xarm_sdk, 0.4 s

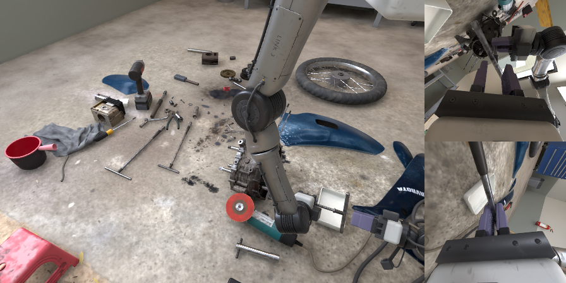R 34 -105 140, -72 49 -49, -55 3 84, 8. L 92 15 173, -43 -87 -25, 59 -48 64, 30. Base. Camera 541 -349 839, -73 -11 -68, -16 99 0
right.set_servo_cartesian([33.7, -104.7, 140.4, 120.2, 14.4, -115.8])
right.set_gripper_position(76)
left.set_servo_cartesian([91.7, 14.5, 172.8, 111.5, 46.1, -10.3])
left.set_gripper_position(271)
base.move(0.0, 0.0, 0.0)

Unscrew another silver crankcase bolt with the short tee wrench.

right.set_servo_cartesian([33.7, -105.9, 141.0, 120.2, 14.3, -116.0])
right.set_gripper_position(0)
left.set_servo_cartesian([91.2, 12.3, 172.7, 104.9, -7.6, -28.1])
base.move(0.0, -0.1, 0.0)
